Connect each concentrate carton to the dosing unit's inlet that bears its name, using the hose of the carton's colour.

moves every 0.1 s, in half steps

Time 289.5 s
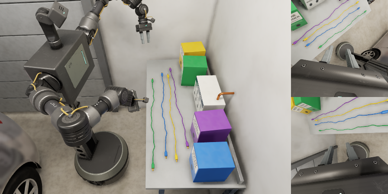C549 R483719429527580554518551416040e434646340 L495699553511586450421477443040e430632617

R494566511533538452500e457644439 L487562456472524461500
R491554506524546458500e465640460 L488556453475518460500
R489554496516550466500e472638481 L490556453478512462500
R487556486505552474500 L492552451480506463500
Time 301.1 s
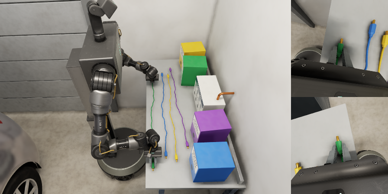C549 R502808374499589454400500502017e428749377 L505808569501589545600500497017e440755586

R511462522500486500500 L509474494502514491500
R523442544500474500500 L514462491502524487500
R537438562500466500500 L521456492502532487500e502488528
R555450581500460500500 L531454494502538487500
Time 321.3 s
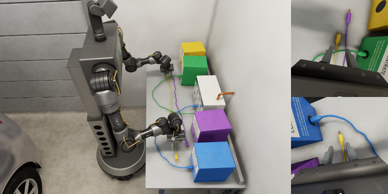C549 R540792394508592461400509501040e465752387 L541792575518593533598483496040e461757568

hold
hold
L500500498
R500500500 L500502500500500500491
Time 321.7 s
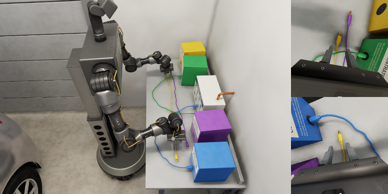C549 R541793394507592461400508502040e465752388 L541792576517593533598483497040e461757568

R501512494497500505500 L499512506505498503500
R500528488493500507500 L500526512511498506500
R500544482490500510500 L502542518516498509500
R498552478490498510500 L503552524516496509500
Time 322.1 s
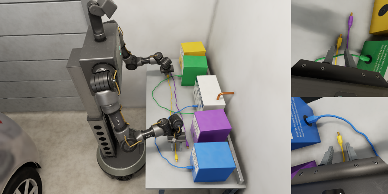C549 R540796393504591459400505502040e466752387 L541796577515591538599485497031e463755574

R498550478492498510500 L503550526512496508500
R498544478 L501544524507498505500
R501532484498500502500 L501532516
R499524486 L500522512
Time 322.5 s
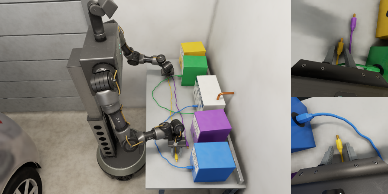C549 R540806388499589455400499501040e467751387 L541806582510589545599490498031e467751582

R501512494 L501512506500500500500
hold
hold
hold
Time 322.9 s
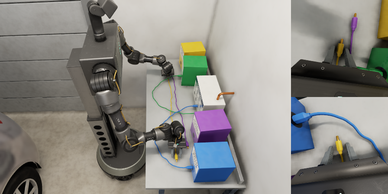C549 R540808388499589455400499501040e467751388 L542807583509589546600490499031e468750584

R498500500500500500460 L498500500500500500469
hold
L500500500
hold
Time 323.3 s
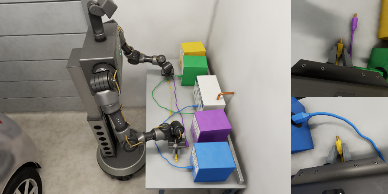C549 R540808388499589455400499501018e467751388 L541807583509589546600490499018e468750584

hold
hold
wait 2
R504484509501492494500 L502486498500504500500
R509468523500484490500 L501474496500510500500
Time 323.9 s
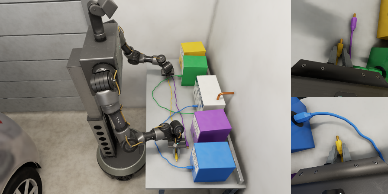C549 R541806389503589455400502498017e467751387 L542806583510589545599490497017e468750583

R515450544499472484500 L503460495500518500500
R519444561499464484500 L504454499502524502500
R526448585499458486500 L510452508502530502500
R529460602498456492500 L514458518502534502500
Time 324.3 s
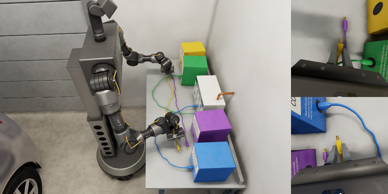C549 R545796402522587457404511474017e467749383 L543797583517588544598491480017e465752581

R533476612497458496500 L516468527502538502500e494498511
R532486616498460500500 L518476537502542502500e497492523
R532492616498462502500 L519486541502542502500
R530494616496462503500 L517490545502542502500
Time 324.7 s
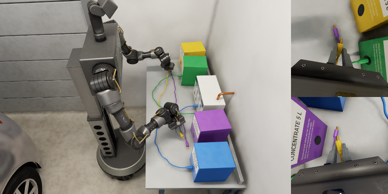C549 R551794424533587462414510449017e476749389 L547793590528588539588492454017e464750586

R530492616496462503500 L517492545501542504500
R530492616496462503500 L517492545501542504500
R530492616498462502500 L517494543500542502500
R530494616498462502500 L515494544502542502500
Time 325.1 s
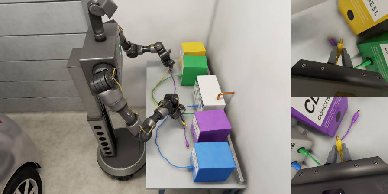C549 R558792446540586469430507429017e486748401 L550792598536588531572495431017e464744599

R530494618498462502500 L515492544502542502500
R530492618496462503500 L517492543502542502500e492448571
R530492616496462503500 L517492543500542502500
R530492618498462502500 L515492544502542502500
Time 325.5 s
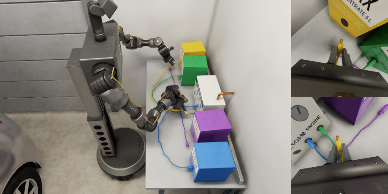C549 R563791466545586477447504415017e494746415 L553791606542588523553497415017e463734613

R528494619498462502500 L517496541502542502500
R528494617498462502500 L516500540502542502500
R528494617498462502500e537464580 L517506535502540502500
R531498612498460502500e537460580 L518514529500536502500
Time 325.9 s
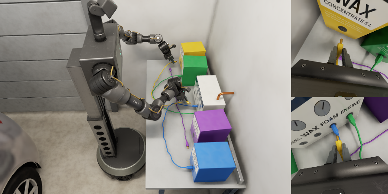C549 R569790489548587487470502404017e501741431 L556791614545588512527499404017e462727620

R531514594499462504500 L521522520500528502500
R531530569499464506500 L519528512500524502500
R525538540499470506500 L515526503502518500500
R518534517501478504500 L510520500502512500500
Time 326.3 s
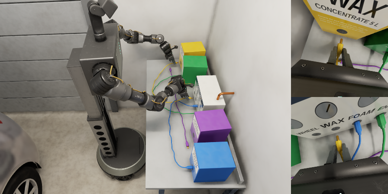C549 R576796504546589498496500400017e507734442 L560796617546589504509499400017e466726620

R509520502 L504510499
R502506500500496502500 L500502500500502500500
hold
R500500500
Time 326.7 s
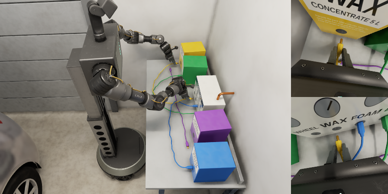C549 R576797504545589500499500400017e507733443 L561797617546589503508500400017e466726620

L500500500
R504500497 L503500504
R507500494 L506500509500500502500
R513500493 L510500510
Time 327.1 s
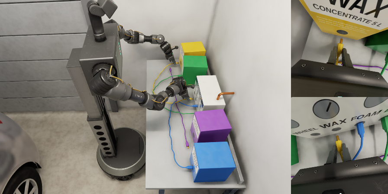C549 R577798504545589500499500400017e508733443 L561797617546589503508500400017e467726619

R515500495 L514500507
R516498499 L515502503
R518498500 L519500502
R520498500 L520500500
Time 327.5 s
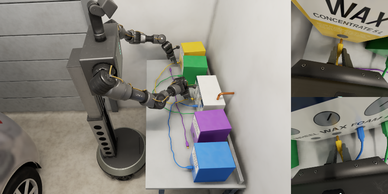C549 R581798503545589500499500400017e509731445 L564797619546589503508500400017e470725618

R522500499 L521498502
R526500499 L521498502502500500500
R531500500 L521498502
R536498499 L531500502
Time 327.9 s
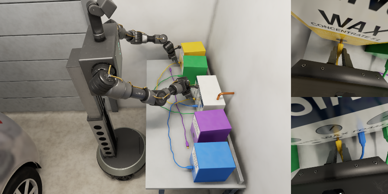C549 R584798503544590500500500400017e511727448 L567797619545589504508500400017e474725616

R551500500 L552500504
R551500500 L556500505
R549500500 L548500504
R541500502 L540502506
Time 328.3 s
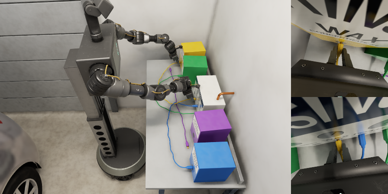C549 R585797503542591499500499400017e513722454 L569797619543590504507501400017e480724613

R525500501 L527502503
R514500499 L515502501
R508500498 L508500500
R506500499 L506500501
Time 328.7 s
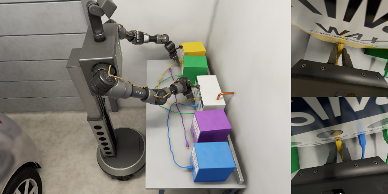C549 R585798503544590500500500400017e512726449 L570797619544590504508501400017e477725615

R506500499
hold
hold
R533500499 L533500501
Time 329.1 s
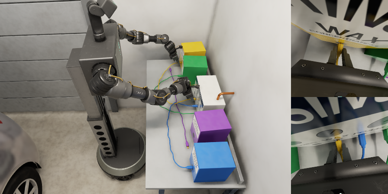C549 R585798503545589500500500400017e511727448 L570797619545589504508500400017e477725615

R555500501 L552500506
R559500500 L556500505
R553500499
R531500500 L535500503
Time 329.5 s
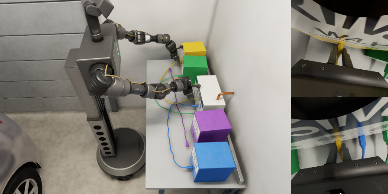C549 R586798503542591498499499400017e513721455 L572797619543590503507500400017e483723612

R514500499e496526460 L516500499
R504500499e495524464 L504498497
R498500498503500493500e495516476 L497498496
R498498498
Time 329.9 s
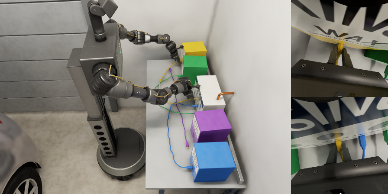C549 R586798503545590500499500400017e512726449 L572797619544590504508501400017e479724614

L499498496
R498498498 L499498496
hold
hold
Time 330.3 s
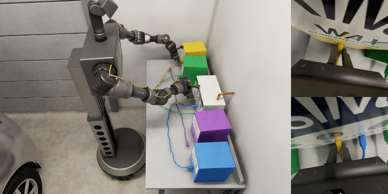C549 R586798503545589500499500400017e512726448 L572797619545589504508501400017e479724614

R498498498500500498537 L497498496500500498523
hold
L498498498
hold
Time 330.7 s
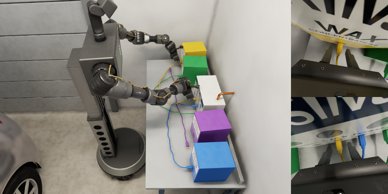C549 R585797503546589500499500400054e512726448 L572797619546589504508501400040e478724614

hold
hold
R496492499 L497492496
R485474499 L489476496
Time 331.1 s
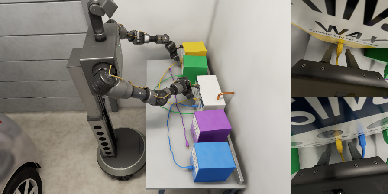C549 R585797503546589500499500400054e512727448 L572796619546589504508500400040e478724615

R471458490500506502500 L478460494500494500500
R456450474502512500500 L467454490500482500500
R444456448502522500500 L466462484500468500500
R436468425504534497500 L471480479500456500500
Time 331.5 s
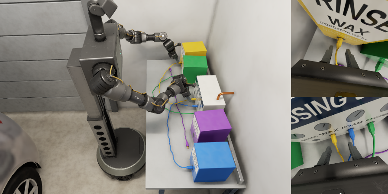C549 R576788497546589496490501401054e507734439 L566789617545589511522500402040e472725617

R432482408504542499500 L479496476500448500500
R430490400504546499500 L481504475498446500500
R434494397504546499500 L481506475500446500500e507530466
R438496396504550499500 L479506478500446500500
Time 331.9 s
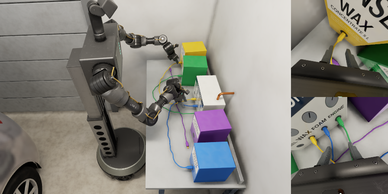C549 R563786478544588486461505408054e496745426 L562789613538589525555500417040e472731612

R445500393504552499500 L479506476500446500500
R457506388504554499500 L479506476500446500500
R468512382504556501500 L478506474500446500500
R478516384504558501500e466514452 L478506474500446502500
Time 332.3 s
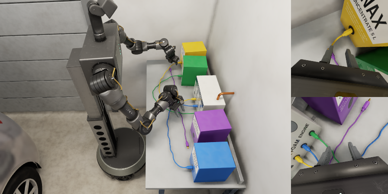C549 R555787457537589474431508428054e487750413 L558790608527589537581499442040e474738602

R487518386504558501500 L476506474500446502500
R494520389504558501500 L476508474500446502500
R502522389504558501500 L476508474500446500500
R506526391504556501500 L478506474500448500500
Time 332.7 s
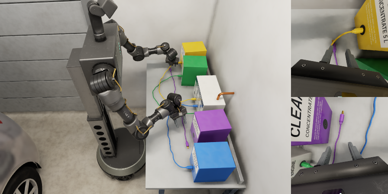C549 R554791435524590465409509460054e482752406 L553792603512589544597500475040e477744588

R510526398502552502500 L479504476500452500500
R509524412502546502500 L481502479502458500500
R508516431502536502500 L484502483502466500500
R506512450502526500500 L489504488500474500500
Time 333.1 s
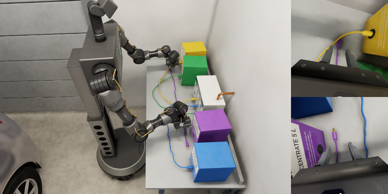C549 R555795419512592462401508488054e481751402 L550792599500589546600500501040e478747581

R504506469502516500500 L492502491500484500500
hold
R500500498500502500500
hold
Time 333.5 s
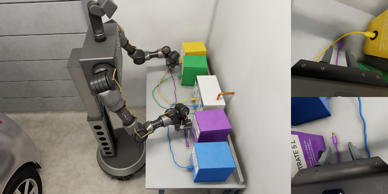C549 R555796416510592462401509494054e481751401 L549793598497589546600500506040e478747580

hold
R505510497496500501497 L516508507501500494500
R509520492494500501500 L527518511500502490500
R510528488492502502500 L524530518
